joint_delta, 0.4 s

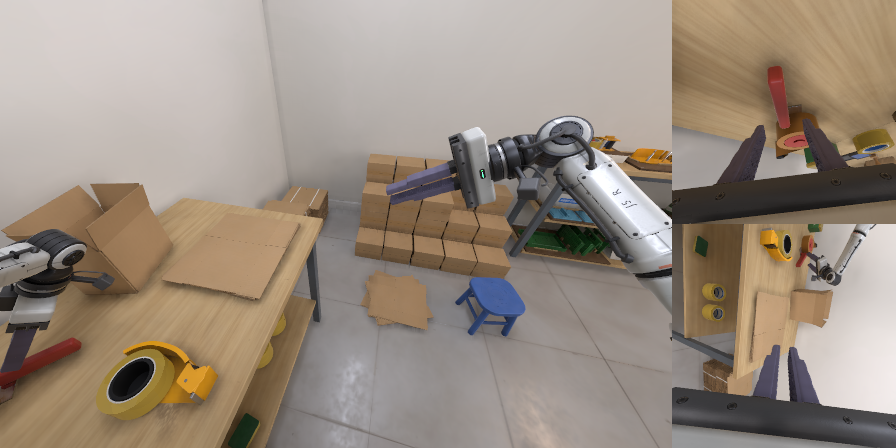R joints 64 38 -39 82 -71 76 -137, 565 -87 343, 14 87 -47, 7 46 88, 14. L joints 65 74 -86 74 59 -97 -46, 315 684 85, -43 50 -75, -76 -65 0, 60. Torso joints 368. Base. Camera 156 6 588, 78 5 -63, 7 -100 0

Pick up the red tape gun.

L443487488443506582497500 B500500500
